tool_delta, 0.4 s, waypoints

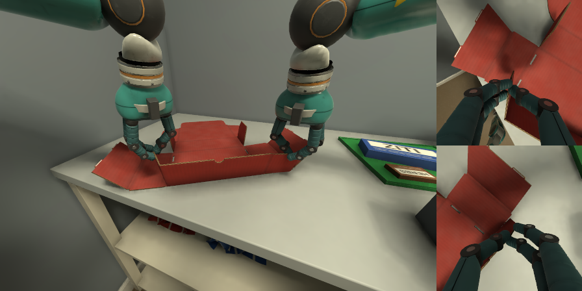R 169 169 287, 17 96 21, 81 -1 -58, 0, tips 0 -7 144, 12 15 149, -12 1 145. L -144 159 280, -18 96 21, 78 1 62, 0, tips 0 7 144, 12 -3 143, -12 -7 147. Base. Head 0 28. Camera 1065, 0 47 88, 100 0 0

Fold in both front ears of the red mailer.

R491478496513499463500t500528481i500463480m500483489 L490516506489498535500t500471481i500522489m500527484 B500500500
